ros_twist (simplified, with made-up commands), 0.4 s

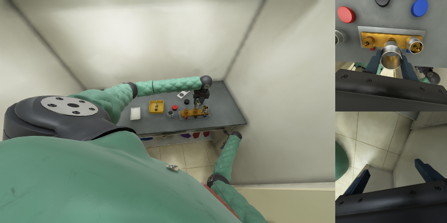R 731 -233 577, 0 0 -100, 95 -30 0, 110. L 727 156 974, 0 0 -100, 52 -86 0, 46. Base. Head 34 55. Camera 123 43 1678, 46 32 -83, 56 -83 0

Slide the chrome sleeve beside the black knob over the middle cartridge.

right_twist: {linear: {x: 0.001, y: 0.000, z: -0.001}, angular: {x: 0.00, y: 0.00, z: 0.00}}
right_gripper: {position: 0.110}
left_twist: {linear: {x: -0.002, y: 0.000, z: -0.085}, angular: {x: 0.00, y: 0.01, z: 0.42}}
left_gripper: {position: 0.036}
cmd_vel: {linear: {x: 0.000, y: 0.000}, angular: {z: 0.000}}
head: {pan: 0.00, tilt: 0.00}
